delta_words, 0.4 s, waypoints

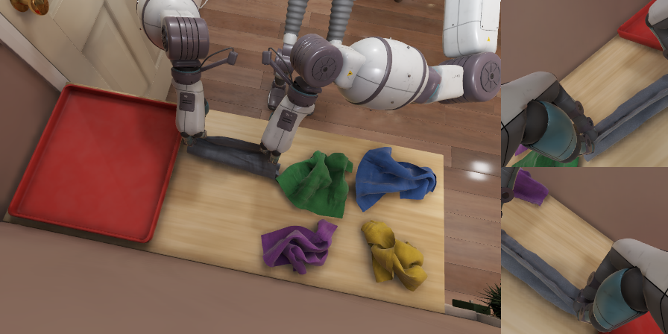R -115 698 306, 0 100 1, -14 1 -99, 0, tips 18 51 153, 30 59 153, 6 61 154. L 78 674 257, 0 100 0, 37 0 93, 0, tips 22 -50 154, 34 -63 155, 7 -61 155. Base. Camera 765, 3 96 29, 100 -3 0

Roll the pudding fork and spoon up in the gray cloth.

R right 3 down 15 away 11 tipaway 0t506526489i499485493m501492496 L right 4 down 23 away 16 ccw 1t503472488i495517492m500509495
